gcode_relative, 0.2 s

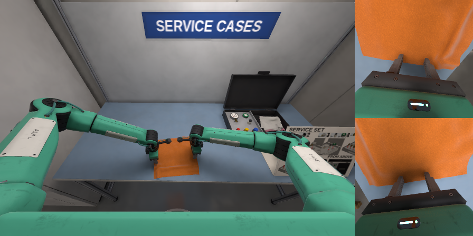R 510 -105 16, 0 -1 -100, 99 13 0, 57. L 479 135 15, 1 0 -100, -99 -14 -1, 56. Base. Head 0 46. Camera 137 0 724, 70 0 -72, 0 -100 0

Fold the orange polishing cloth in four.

T1 G91 G1 X-0.2 Y-0.1 Z-1.2 A0.0 B0.0 C0.2 S57.3
T2 G91 G1 X0.0 Y0.0 Z-3.3 A0.0 B0.0 C0.2 S56.2
